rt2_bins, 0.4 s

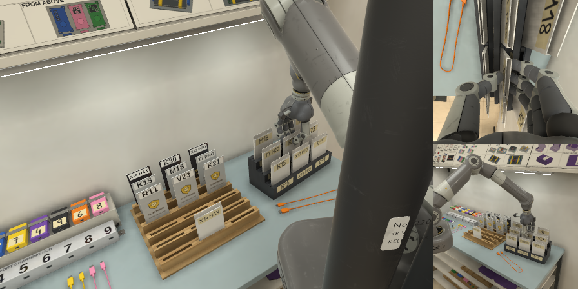R 689 -7 173, 13 9 -99, 82 55 16, 8, tips 0 -17 176, 30 15 177, 0 15 178, -30 14 178. Camera -204 263 735, 85 2 -53, -5 -99 -11

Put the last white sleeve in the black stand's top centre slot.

0 128 128 134 128 128 128 234 128 128 128 128 128 128 128 129 128 128 129 128
